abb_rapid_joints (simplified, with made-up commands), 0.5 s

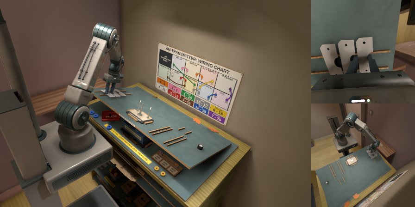R joints -21 39 19 99 -1 58 127, 423 306 981, -31 0 -95, -95 -2 31, 29. Torso joints 595. Base. Camera -188 -739 1700, 59 58 -56, 73 -68 7
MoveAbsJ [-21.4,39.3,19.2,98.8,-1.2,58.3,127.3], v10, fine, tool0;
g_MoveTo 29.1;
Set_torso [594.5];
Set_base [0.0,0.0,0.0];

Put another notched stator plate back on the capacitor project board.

MoveAbsJ [-21.5,39.4,19.1,98.8,-1.2,58.2,127.4], v10, fine, tool0;
g_MoveTo 44.1;
Set_base [-0.1,0.0,0.0];
